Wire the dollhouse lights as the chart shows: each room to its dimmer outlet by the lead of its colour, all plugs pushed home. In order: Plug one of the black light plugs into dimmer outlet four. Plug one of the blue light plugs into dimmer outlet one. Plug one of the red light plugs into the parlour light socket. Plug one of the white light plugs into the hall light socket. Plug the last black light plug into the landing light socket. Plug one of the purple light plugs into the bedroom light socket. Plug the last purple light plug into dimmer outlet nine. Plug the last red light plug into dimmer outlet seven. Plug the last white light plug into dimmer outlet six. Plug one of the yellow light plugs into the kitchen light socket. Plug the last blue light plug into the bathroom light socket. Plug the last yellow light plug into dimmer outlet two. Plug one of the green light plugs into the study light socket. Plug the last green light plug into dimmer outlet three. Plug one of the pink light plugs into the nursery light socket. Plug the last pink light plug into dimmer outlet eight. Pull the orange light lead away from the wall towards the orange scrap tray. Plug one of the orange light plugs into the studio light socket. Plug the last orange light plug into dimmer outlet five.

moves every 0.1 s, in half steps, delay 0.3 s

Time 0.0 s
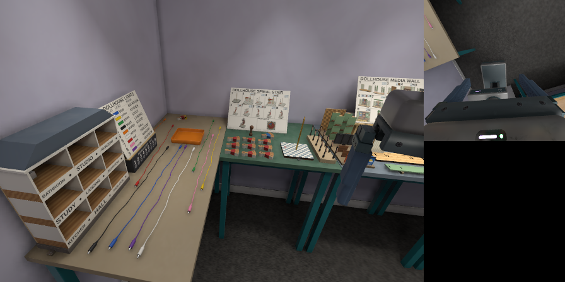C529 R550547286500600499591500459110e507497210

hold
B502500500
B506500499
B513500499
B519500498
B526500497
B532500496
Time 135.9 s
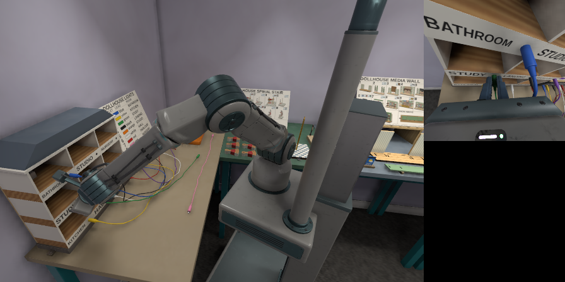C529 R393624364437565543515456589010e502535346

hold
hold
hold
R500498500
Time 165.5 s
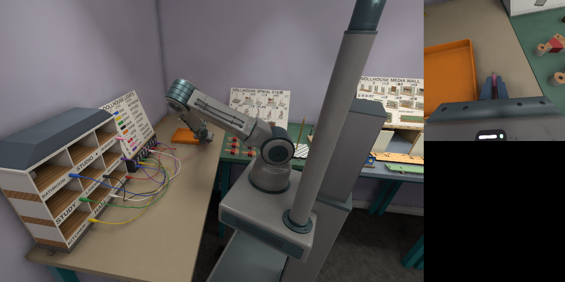C529 R491656522520572567596499472010e470552420

hold
R500492500
R500480500
R495462497496494501500
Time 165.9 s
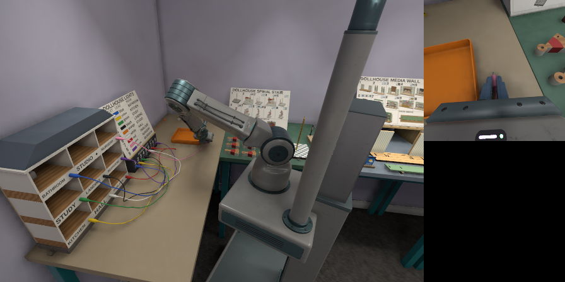C529 R491656522520572567596499472010e469553420

R488452492492484502500
R475450485486472503500e531444484
R461458477482462504500e531448482
R446472472482456502500e531452490
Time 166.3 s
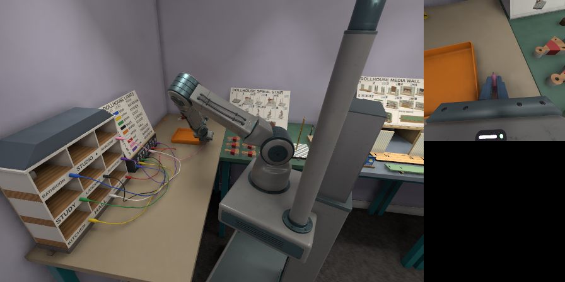C529 R490651521518573566597499475010e475543422

R437484470482452502500
R428494465482450500500
R426500464483448497500
R423500462487446496500e507490496
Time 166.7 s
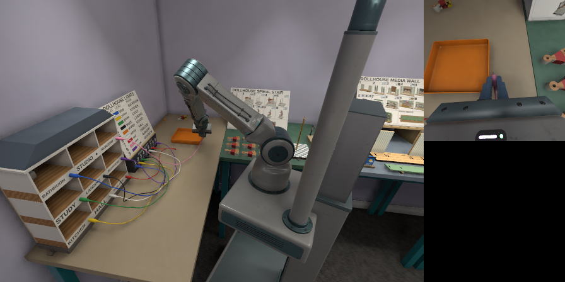C529 R481644516500581559600499501010e481533419

R421500463491446498500
R421500461496446499500
R423500460498448500500
R423500460503448504500
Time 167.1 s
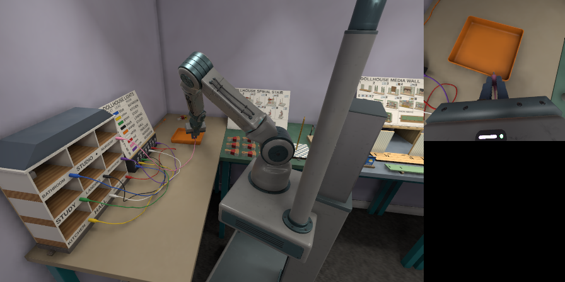C529 R466643509482586547593499537010e483531419

R423500462505448505500e492510491
R424506466508446509500e484520493
R426510474508448511500e478528502
R429518483509448515500e473538516
